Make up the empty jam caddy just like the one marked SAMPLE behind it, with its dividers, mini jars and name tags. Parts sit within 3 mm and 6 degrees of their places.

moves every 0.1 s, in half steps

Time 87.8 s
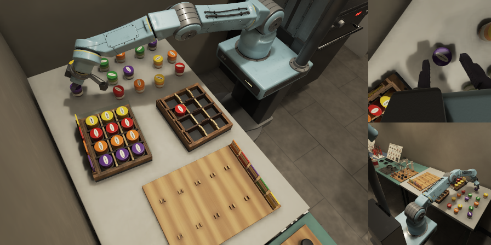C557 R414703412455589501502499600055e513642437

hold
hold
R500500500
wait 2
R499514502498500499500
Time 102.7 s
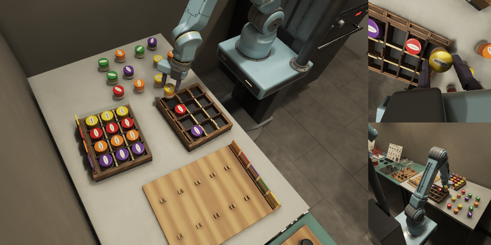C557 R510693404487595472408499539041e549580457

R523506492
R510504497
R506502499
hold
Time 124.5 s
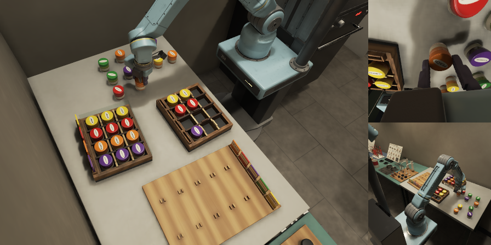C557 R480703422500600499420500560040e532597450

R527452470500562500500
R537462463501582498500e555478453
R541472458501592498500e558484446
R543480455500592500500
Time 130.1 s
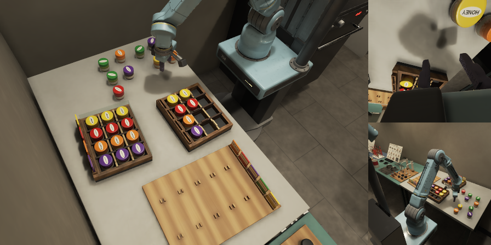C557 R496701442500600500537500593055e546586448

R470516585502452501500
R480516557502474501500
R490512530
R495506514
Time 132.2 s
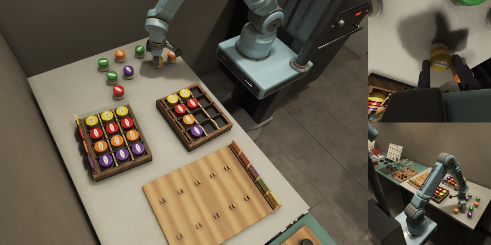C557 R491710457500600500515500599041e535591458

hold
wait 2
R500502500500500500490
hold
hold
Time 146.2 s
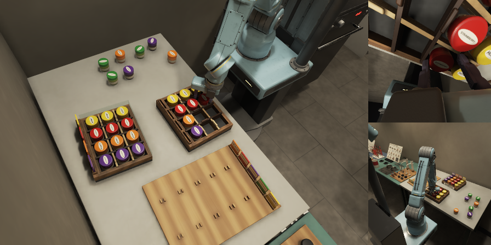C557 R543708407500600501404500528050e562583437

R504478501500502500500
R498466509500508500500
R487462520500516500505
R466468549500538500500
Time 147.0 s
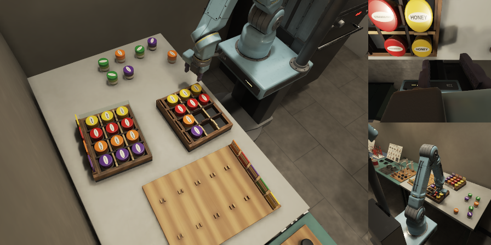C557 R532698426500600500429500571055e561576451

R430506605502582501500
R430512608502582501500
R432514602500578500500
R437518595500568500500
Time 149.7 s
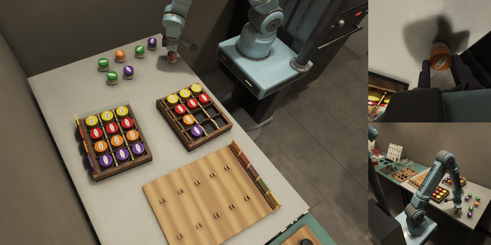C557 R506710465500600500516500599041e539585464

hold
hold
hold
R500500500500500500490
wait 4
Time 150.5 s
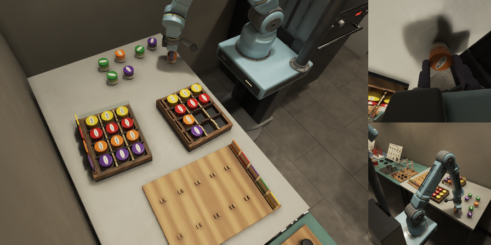C557 R506710465500600500516500599041e539585464

R500488500
R501472496
R507458478502502501500
R515450454502504501500
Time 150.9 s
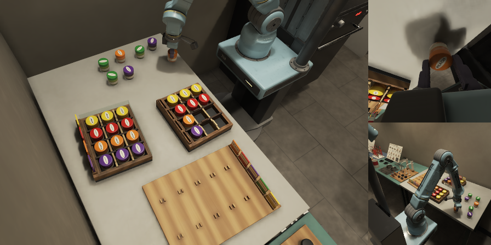C557 R507705463500600500517500599041e544581463

R526452422500506500500
R534458401498506499500
R536470387500508500500
R536478387500508500500
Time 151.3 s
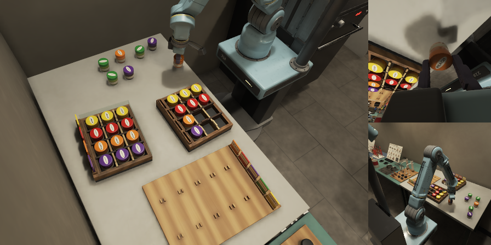C557 R512697447500600500521500598041e558577453

R537482386498508499500
R539484384498510499500e549508441
R538488381500510500500e545512439
R538492381500508500500e540516443
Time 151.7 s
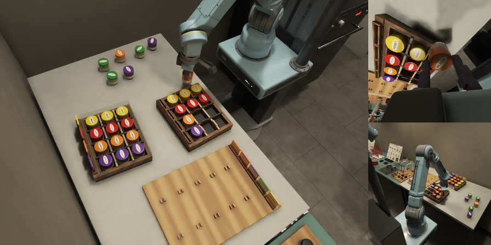C557 R520693422500600500528500596041e568578440

R537494386500508500500
R537496386498508499500
R536500395498506499500
R530504413500504500500
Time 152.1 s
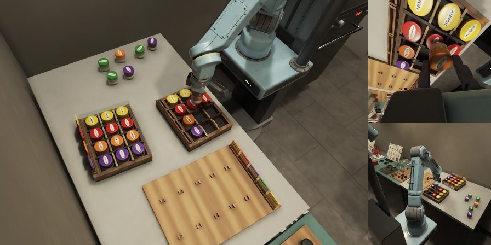C557 R529692394500600500534500594041e575583429

R519506442500502500500
R509508467
R502504487
R502502494
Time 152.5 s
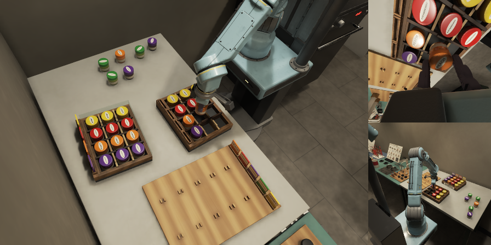C557 R532693385500600501535500594041e577586424

hold
hold
R500500500
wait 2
R501506498497500500500
R501514498496500499500
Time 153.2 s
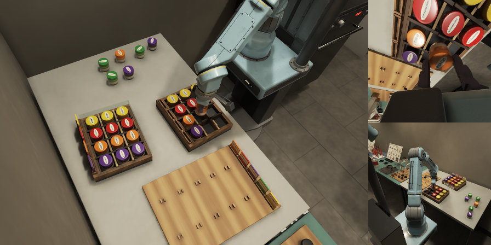C557 R532694385500600500535500594041e577587423

R501528498496500499500
R500538500
R500542500
R500542500
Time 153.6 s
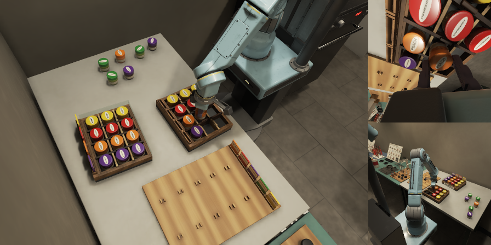C557 R532701385500600498535502594041e574590421

R500532500
R502520501
R502510501
R500508500500500500510
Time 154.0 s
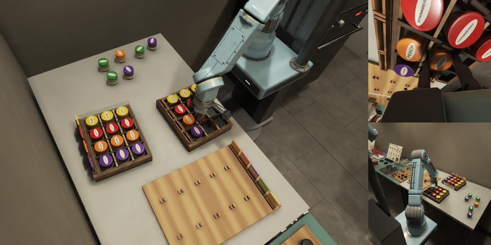C557 R532707385500600498535502594041e572592419

R500504500500500500509
hold
hold
hold
hold
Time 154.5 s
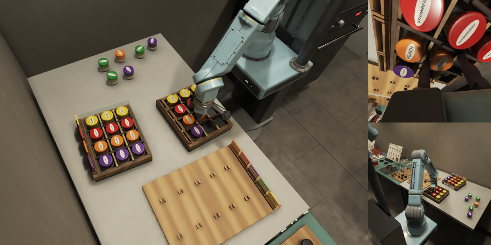C557 R532707385500600498535502594050e572593418

R500492497
R498482496
R493470500
R483464510500500500505
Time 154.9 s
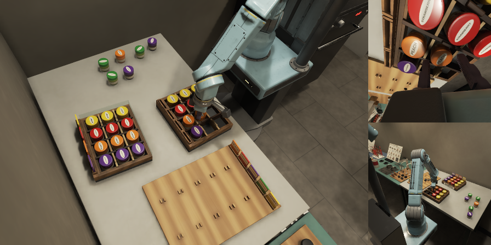C557 R531704384500600498535502594050e573591420

R460468527500498500500
R435478547502496501500
R415486561502496501500
R406492570500496500500
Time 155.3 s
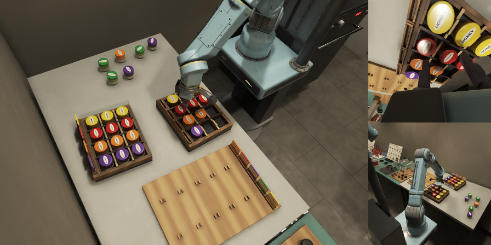C557 R516698395500600498533502595055e567588426

R402498572501494498500
R402502572
R405504571502496501500
R405506571502494501500
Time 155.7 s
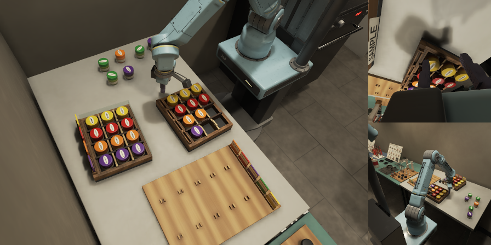C557 R496698411500600499529501596055e552591433

R404508573500494500500
R403508570500496500500
R404510573502496501500
R406514570502494501500
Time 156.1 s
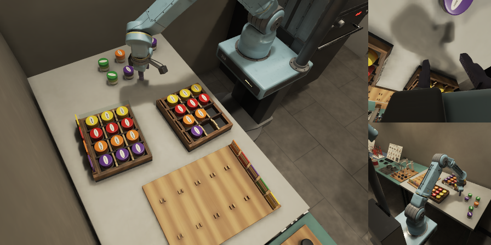C557 R475700427500600500525500597055e538597440

R413516563
R428514554500498500500
R451512536
R473510520
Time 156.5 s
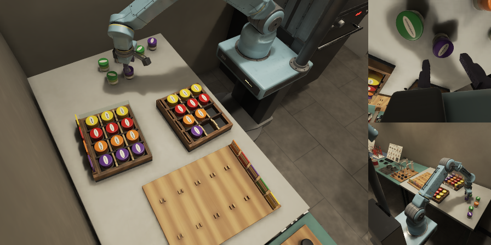C557 R461703437501600500523500597055e527604447

R490506507
R495504504
hold
hold
hold
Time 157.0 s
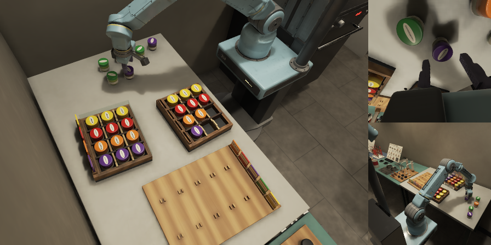C557 R460704437500600500523500597055e526605447

R500510503
R499520504500498503500
R500524503
R500522500
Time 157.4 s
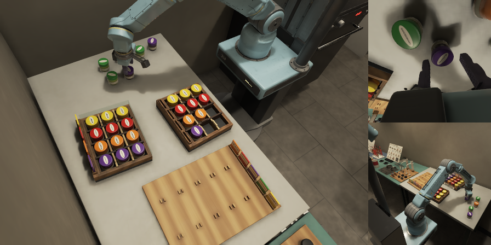C557 R460708438499600500522500597055e525607447

R500518503
R501510506
R502504504
hold
hold
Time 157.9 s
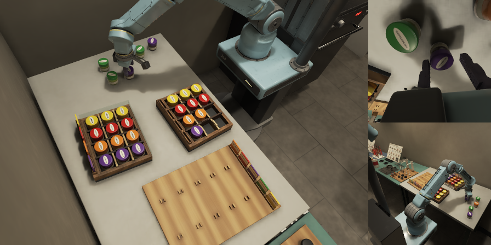C557 R460710439499600500522500597055e524608447

R500500500500500500479
hold
hold
hold
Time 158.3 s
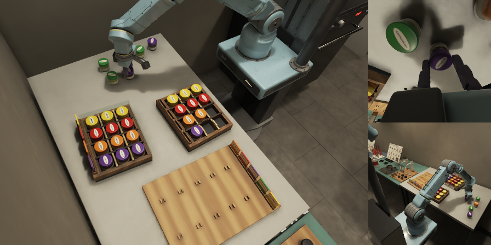C557 R460710439499600500523500597041e524608447

hold
hold
R500500500500500500490
hold
hold
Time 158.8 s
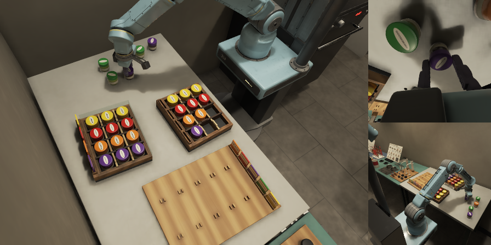C557 R460710439499600500523500597041e524608447

hold
hold
R500486500
R504472498500496500500
R522458487500476500500
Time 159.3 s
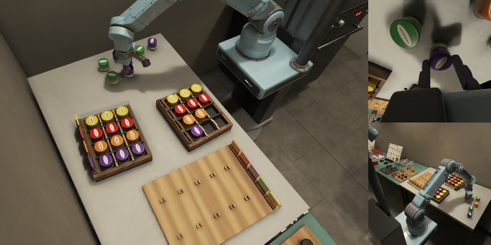C557 R461706438499600500520500598041e525606448

R541452471500452500500
R561454458500430500500
R574464450501416498500
R582474446501408498500
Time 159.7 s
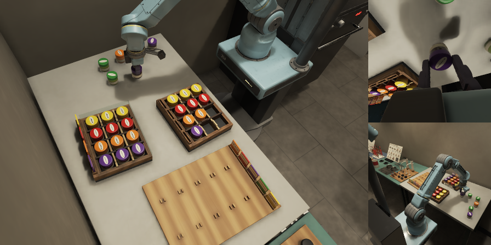C557 R473698431500600500474500597041e533596449

R581480445500408500500
R579482447500410500500
R581484445500408500500
R581488448500408500500
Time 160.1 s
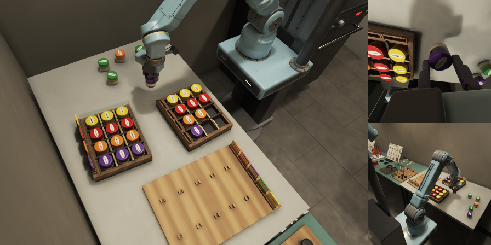C557 R492694417500600500413500550041e541588450

R579490447500408500500
R579490447498410499500
R579492447498410499500
R579492447500410500500
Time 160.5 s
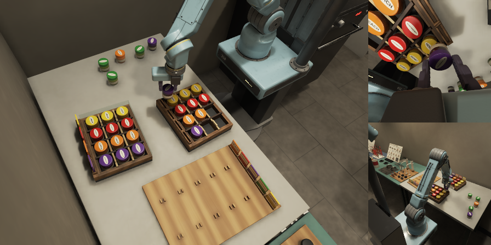C557 R507692407501600499400501491041e546585450

R579494447500410500500
R579496447498410499500
R579496447498410499500
R578498448500412500500
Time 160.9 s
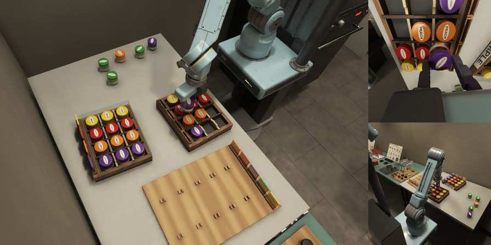C557 R525691395501600500429501430041e550584448

R573500452500420500500
R564502458498442499500
R553502465498462499500
R539504474500482500500
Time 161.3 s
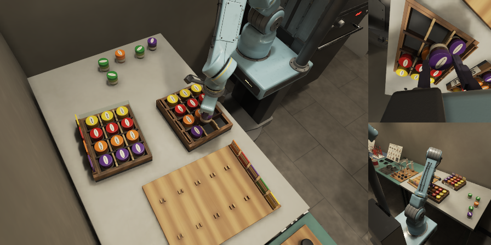C557 R540692385502600500470501405040e551585443

R526506482
R514504491
R506502495
R501500498497500500500
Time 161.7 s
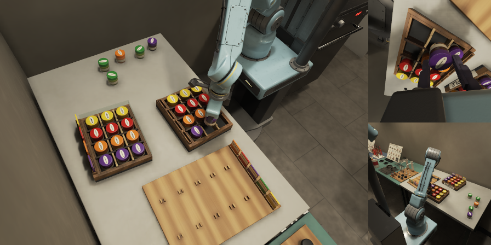C557 R542693383501600500470501405040e553585441

R501500498
R502500501500500500500
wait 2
R500498500
hold
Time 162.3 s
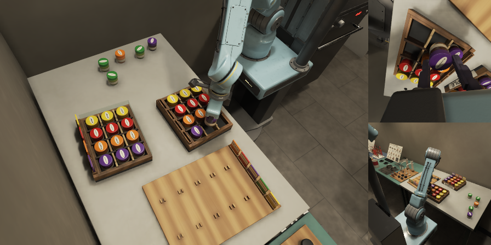C557 R543693383501600500470500405040e553585441

hold
R498508499502500501500
R498520499504500501500
R498532499
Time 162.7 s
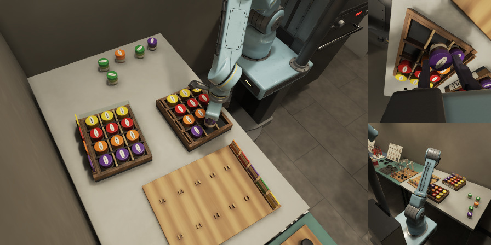C557 R542696383501600502470502405040e552587439

R498538499
R500542500
R500542500
R500532500
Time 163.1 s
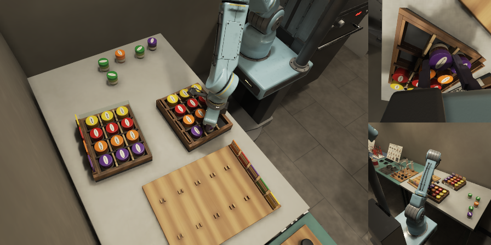C557 R542704383501600502470502405040e550591435

R500520500
R502512501
R500508503500500500510
R500504500500500500509
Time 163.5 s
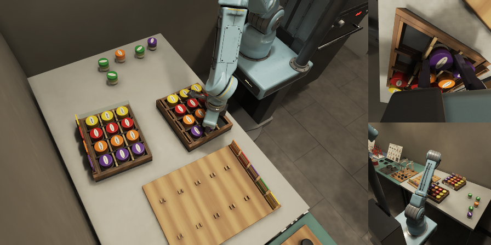C557 R542707383501600502470502405049e549593433

hold
hold
hold
hold
R500490503
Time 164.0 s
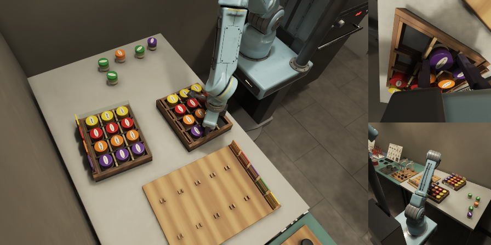C557 R542707383501600502470502405050e549593433

R500478507500502500500
R495470516500510500500
R484468528500520500505
R468472556499542502500
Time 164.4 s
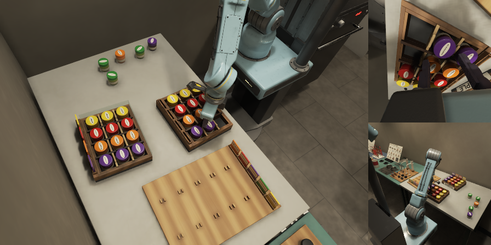C557 R541701386501600502463502407052e550589438

R451480586500564503500
R440488605502578501500
R436494609500584500500e505474551
R435498614500586500500
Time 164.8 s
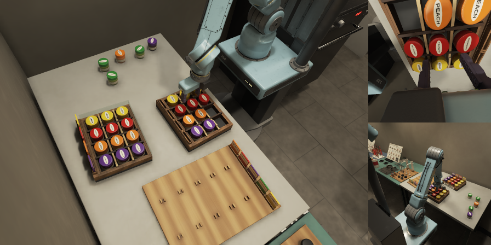C557 R528698410501600501415501447055e552582449

R435500614500586500500
R434502613502586501500
R435504614502584501500
R435506614502584501500
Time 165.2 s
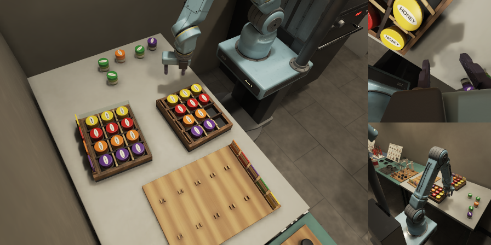C557 R514699435501600501400501509055e550579460

R434508613499586502500
R435508611499584502500
R435508614500584500500
R435510614500584500500
